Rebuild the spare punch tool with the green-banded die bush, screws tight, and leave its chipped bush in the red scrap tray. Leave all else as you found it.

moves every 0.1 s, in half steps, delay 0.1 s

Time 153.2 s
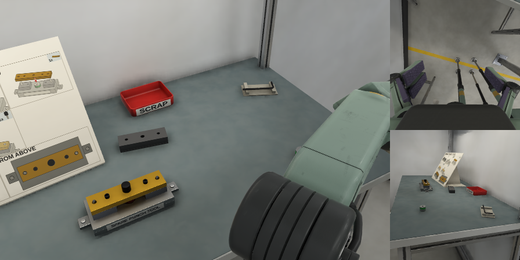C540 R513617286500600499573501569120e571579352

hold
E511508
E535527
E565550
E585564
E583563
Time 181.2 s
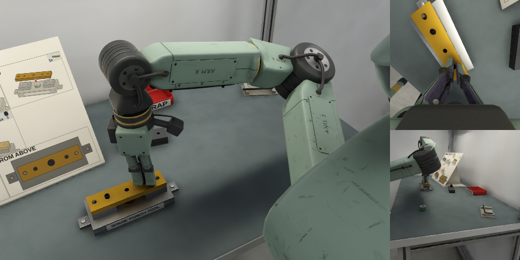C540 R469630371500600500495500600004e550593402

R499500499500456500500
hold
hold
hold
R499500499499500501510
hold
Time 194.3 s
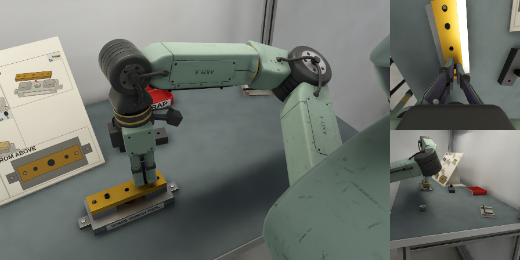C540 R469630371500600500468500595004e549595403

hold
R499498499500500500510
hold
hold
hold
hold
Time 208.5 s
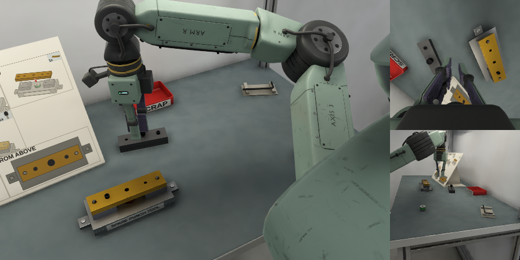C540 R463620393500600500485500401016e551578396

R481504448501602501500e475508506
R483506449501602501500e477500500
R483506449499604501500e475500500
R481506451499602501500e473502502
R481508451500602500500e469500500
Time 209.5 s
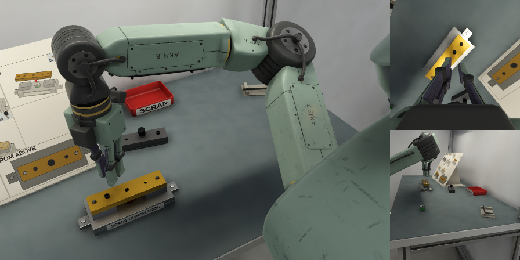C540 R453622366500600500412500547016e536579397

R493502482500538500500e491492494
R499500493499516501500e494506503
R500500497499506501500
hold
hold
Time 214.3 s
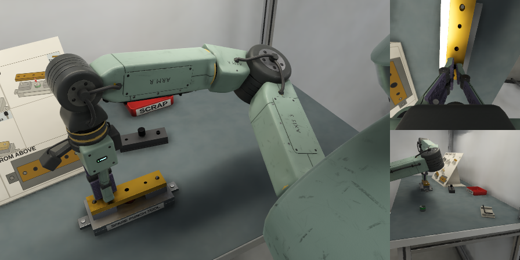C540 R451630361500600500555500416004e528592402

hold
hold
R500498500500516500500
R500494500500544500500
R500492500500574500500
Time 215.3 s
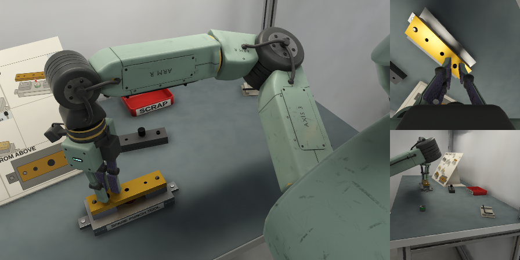C540 R451629361500600500450500413016e532583398

R500500500500610500500e501496499
R500498500500606500500e500494497
R500500500501606501500e499502501
R500500500500606500500e500500500
R500500500500608500500e497504500
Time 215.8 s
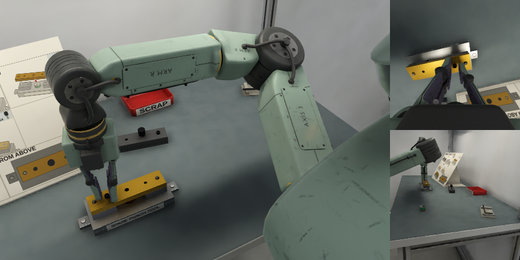C540 R451629361500600500401500487016e532582398

R499500501500608500500e503490494
R500504500500600500500e507478490
R501506501500586500500e504494499
R500506500500560500500e500506503
R500504500500526500500
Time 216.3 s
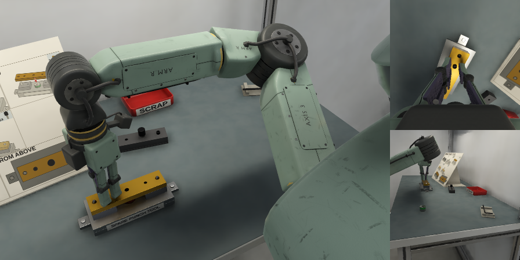C540 R451630361500600500428500570016e533580397

R500500500500506500484
hold
hold
hold
hold
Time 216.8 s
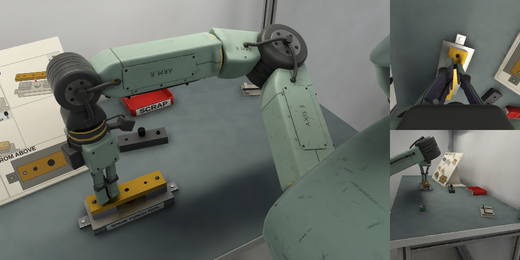C540 R451630361500600500433500574005e533581397

hold
R500500500500484500500
R499500499500454500500
R499500499500426500500
R499500499500408500500e482542516
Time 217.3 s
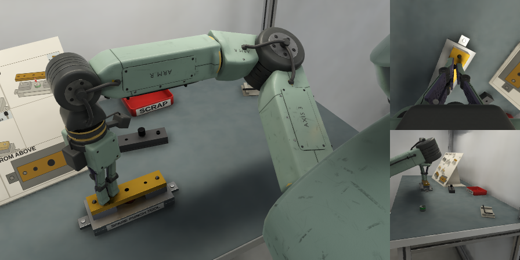C540 R451630361500600500418500557004e532582398

R499500499500396500500
R499500499500394500500e485534510
R501500499500394500500e492514503
R501500499500392500500e499504501
R501500499499392499500e500500500
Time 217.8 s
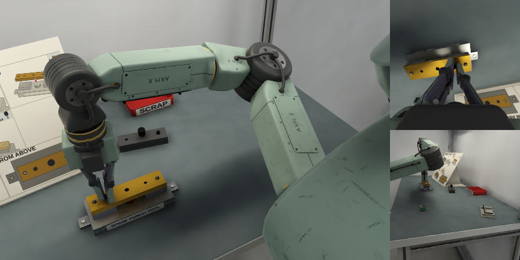C540 R451630361500600500407500464004e529591401

R501500499499392499500e500502500
R501500499500394500500e500502500
R501500501500392500500e501502501
R501500501499394499500e501502501
R501500501499392499500e504492499
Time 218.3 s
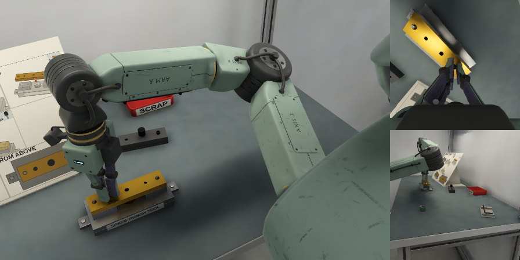C540 R451630361500600500482500402004e529591401

R501500501500402500500e504494499
R501500501500416500500
R501500501500442500500e497504500
R499500501500472500500
hold
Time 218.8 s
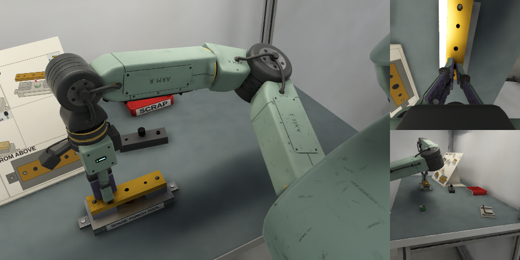C540 R451630361500600500554500416004e529592401

hold
R499500501500500500510
hold
hold
hold
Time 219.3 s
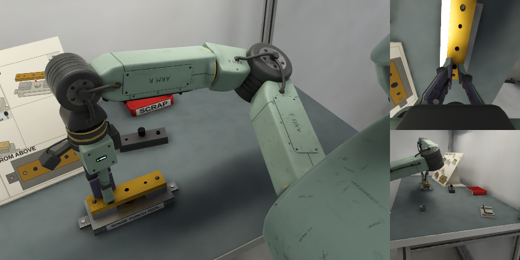C540 R451630361500600500555500416015e529591401

R501500499500506500500
R500496500500532500500
R499494501500560500500
R499494501501584501500
R500498500501600501500
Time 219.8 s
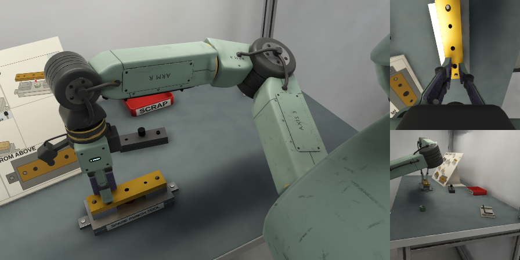C540 R451629361500600500526500403016e530588400

R500498500500604500500e508478491
R500500500500606500500e504490496
R500500500500608500500e500500500
R500500500501608501500e503498500
R500500500501608501500e501500501
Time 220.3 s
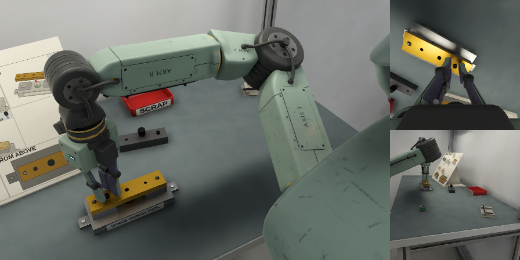C540 R451629361500600500433500426016e532582398

R500500500500606500500e499504501
R499500499499608501500e500500500
R499500501501608501500e499504501
R500500500500610500500e503492497
R500502500500606500500e510478490
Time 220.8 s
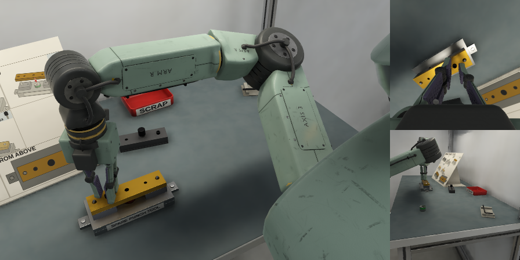C540 R451629361500600500401500517016e532582398

R500504503500594500500e504492496
R500506500500574500500e501500501
R500504500500544500500
R500500500500516500484
R500500500
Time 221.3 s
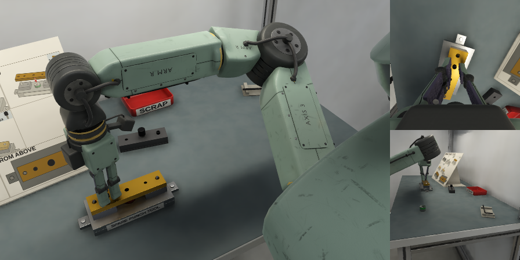C540 R451630361500600500433500574016e533580397

hold
hold
hold
hold
R501500499500494500500
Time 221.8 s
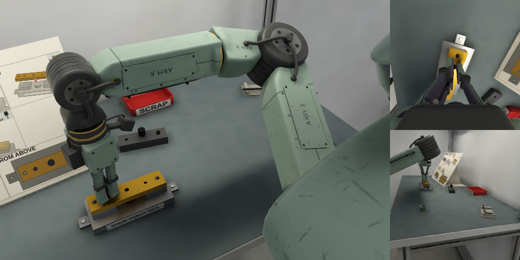C540 R451630361500600500433500574005e533580397

R499500499500470500500
R499500499500440500500
R499500499500416500500e483540514
R499500499500400500500
R499500499500392500500
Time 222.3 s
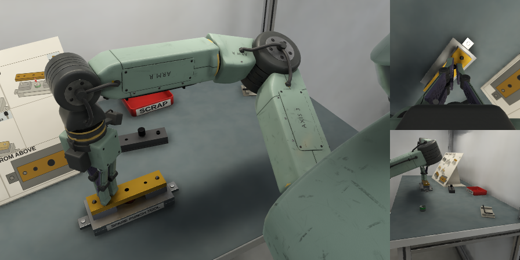C540 R451630361500600500406500533004e531585399

R501500499500392500500e489528509
R501500499500392500500e493516504
R501500499499392499500e499504501
R501500499499390499500e500500500
R501500499500394500500e504492499
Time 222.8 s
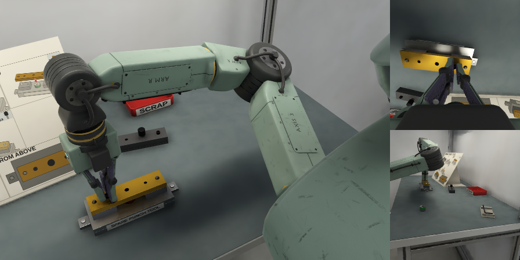C540 R451630361500600500422500437004e528591401

R503500500500392500500e500502500
R501500501500392500500e503500500
R501500501499392499500e499506501
R501500501499394499500e501496499
R501500501500408500500
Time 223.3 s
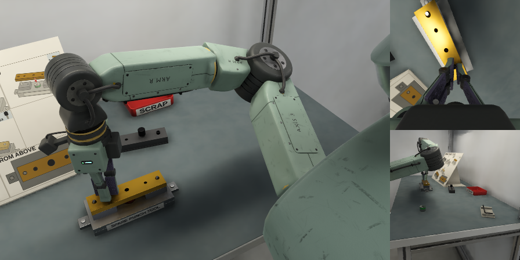C540 R451630361500600500522500403004e529591401

R501500501500424500500e500500500
R500500503500454500500
hold
hold
R499500501500502500510
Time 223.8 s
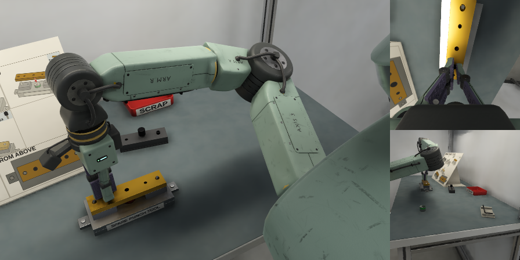C540 R451630361500600500556500417004e529591401

hold
hold
hold
R500500500500504500500
R500498500500530500500
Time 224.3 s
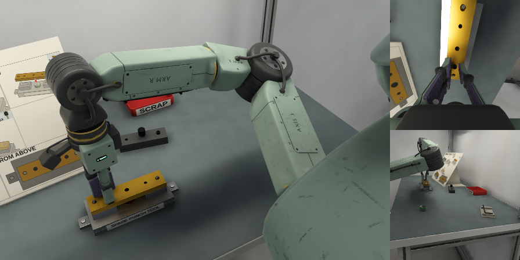C540 R451630361500600500555500416016e529591401

R500494500500562500500
R500494500500586500500
R500496500500600500500
R500500500501606501500e508478491
R499500501501608501500e503492497
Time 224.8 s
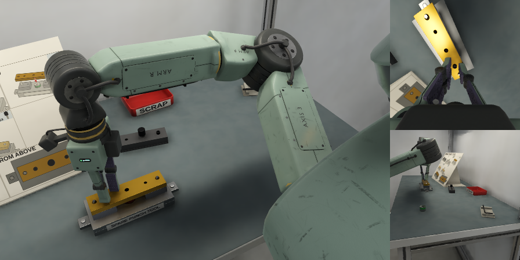C540 R451629361500600500488500401016e532583399

R497500500500608500500e500500500
R500498500500610500500e499504501
R500500500500608500500e500500500
R500500500501608501500e499502501
R500500500501608501500e500500500
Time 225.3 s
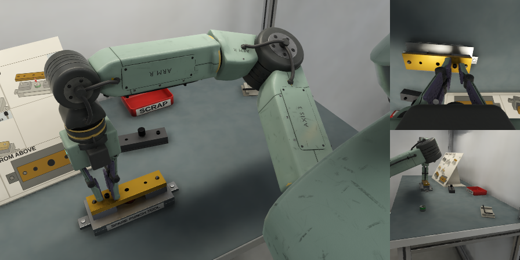C540 R451629361500600500409500458016e532582398

R500500500500610500500e500502500
R499500501500608500500e506486494
R500502500500602500500e503494497
R500504500500592500500e504496499
R500506500500574500500
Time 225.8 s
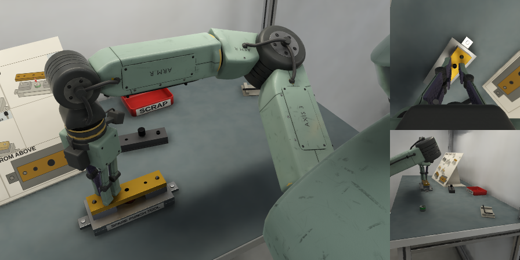C540 R451629361500600500416500554016e532581398

R500504500500544500500
R500500500501514501484
hold
hold
hold
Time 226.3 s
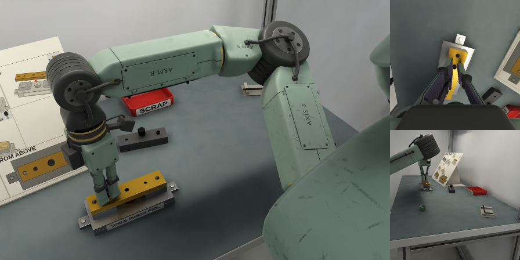C540 R451630361500600500434500575007e534579396

hold
hold
R500500500500494500500
R500500500499468499500
R499500499499440499500e487532516
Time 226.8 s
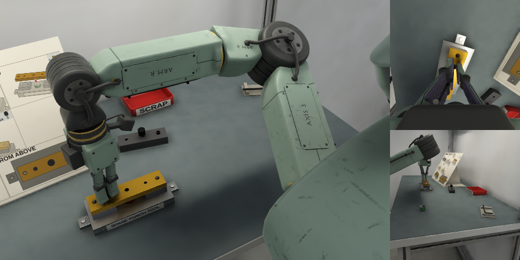C540 R451630361500600500426500567004e533580397

R499500499500416500500
R499500499500402500500
R499500499500392500500e482550516
R501500499499390499500
R501500499499394499500e496514504
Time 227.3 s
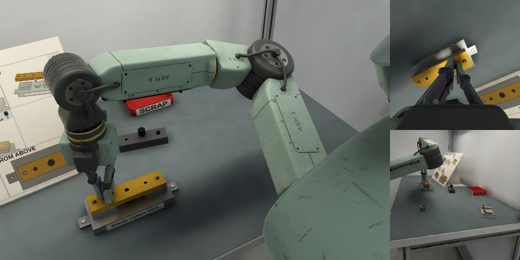C540 R451630361500600500400500493004e529589401

R501500499500392500500e504490499
R501500499500392500500e503496500
R501500499499392499500e503498500
R501500501499394499500e500502500
R501500501500396500500e500502500
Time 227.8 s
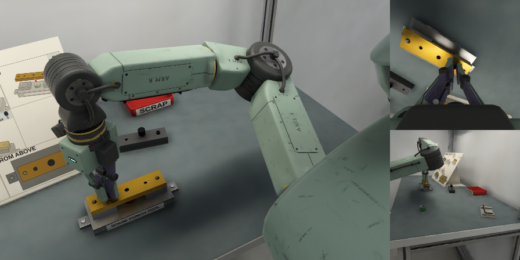C540 R451630361500600500454500411004e529591401

R501500501500394500500e499506501
R501500501500396500500e504494499
R501500501500406500500e503498500
R501500501500424500500
R500500503500458500500
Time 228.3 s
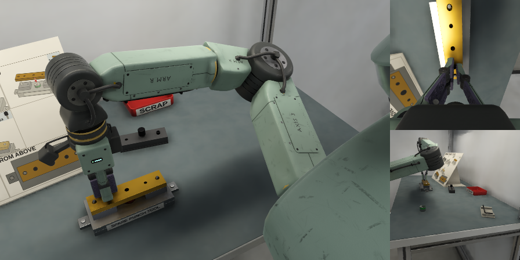C540 R451630361500600500549500413004e529592402

R499500501500486500500
hold
hold
R499500501500502500510
hold
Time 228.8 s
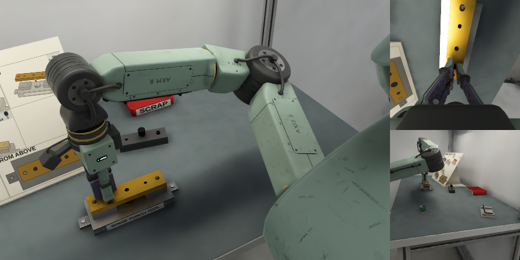C540 R451630361500600500555500417005e528593402

hold
hold
R500498500500516500500
R500496500500544500500
R500496500500574500500
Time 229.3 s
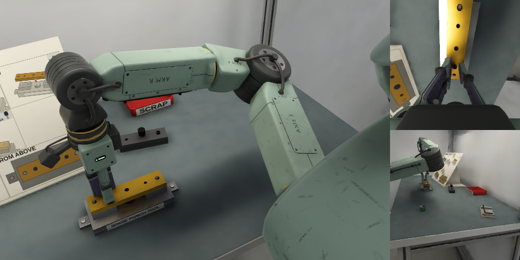C540 R451630361500600500547500412016e528592402

R500498500500594500500
R500498500500602500500
R499498501501608501500e510474490
R500500500501610501500e504488496
R500500500500608500500e499502501
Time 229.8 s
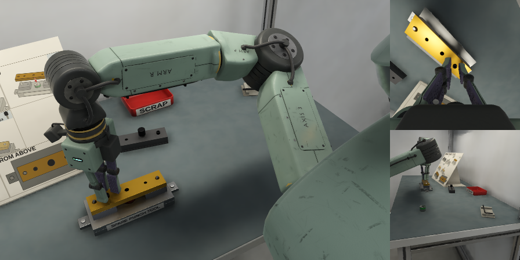C540 R451629361500600500459500409016e532583398

R500500500500608500500e503494497
R499500501500608500500e501498499
R499500501501606501500e500500500
R500500500501608501500e500500500
R500500500500606500500e499504501
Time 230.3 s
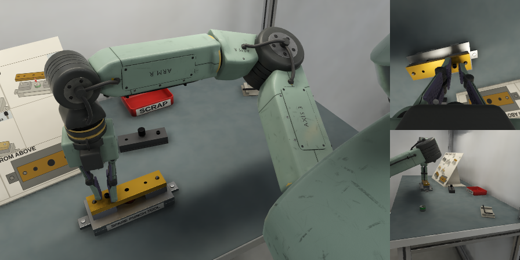C540 R451629361500600500400500496016e532582398

R500500500500608500500e501496499
R500502500500600500500
R500504500500586500500
R500504500500558500500e510478490
R500502500500528500500
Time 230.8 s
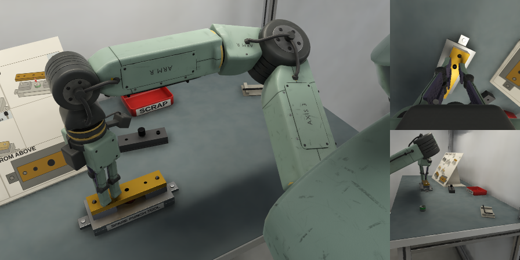C540 R451630361500600500427500569016e534578396

R500500500500508500484
R500500500
hold
hold
hold
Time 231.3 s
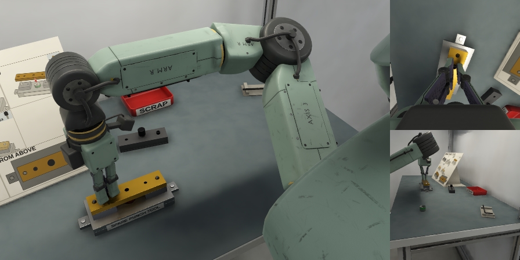C540 R451630361500600500433500574005e534577395

hold
R500500500500480500500
R500500500500448500500
R499500499500416500500
R499500499500396500500e482552521
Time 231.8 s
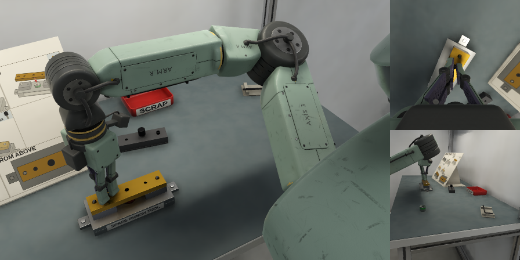C540 R451630361500600500411500545004e532581398

R499500499499386499500
R501500499499384499500
R501500499499382501500e492526509
R501500499499384501500e493516504
R501500499500382500500e499504501
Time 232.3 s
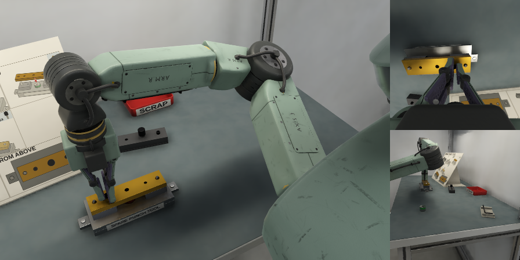C540 R451630361500600500413500451004e529590401

R501500499499380499500e497504500
R503500500499382499500e501498499
R501500501500382500500e499498499
R501500501500382500500e500500500
R501500501500380500500e503496500
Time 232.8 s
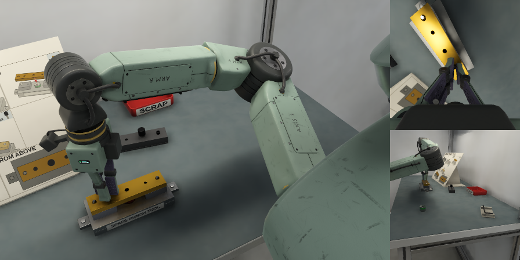C540 R451630361500600500505500400004e529591401

R501500501500382500500e500502500
R500500503500382500500e501498499
R500500503500384500500e500500500
R500500503500382500500e500498500
R500500503500382500500e501496499
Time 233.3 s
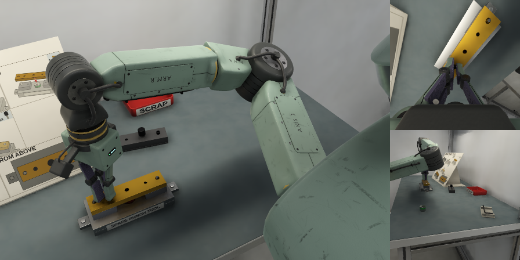C540 R452630361500600500592500461004e529591401

R499500501500384500500e497504500
R499500501501382499500e499496499
R497500503500382500500e496500499
R497500503500384500500e501496499
R499500501500380500500e499498499
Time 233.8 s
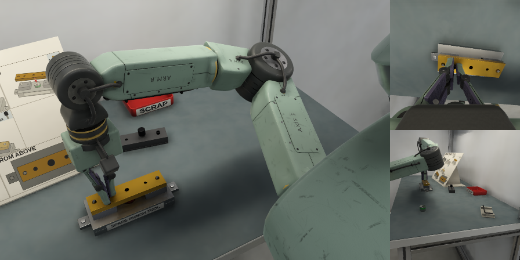C540 R452630361500600500576500564004e529591401

R497500500500382500500e497500500
R497500500500384500500
R497500500500392500500e483532506
R497500500500402500500e494506500
R497500500500430500500e503490497
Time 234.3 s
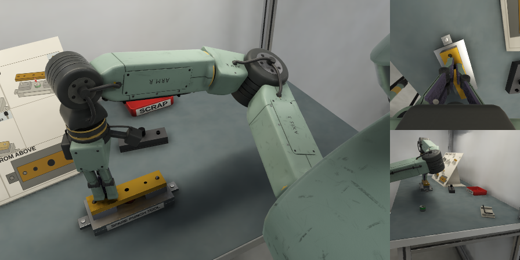C540 R451630362500600500480500598004e528595402

R499500499500468500500
hold
hold
R500500500500502500510
hold
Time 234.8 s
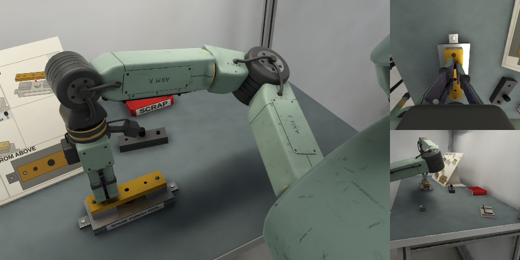C540 R451630362500600500459500591004e528594402

R500500500500500500500
hold
R500500500500506500500
R500498500500534500500
R500496500500568500500
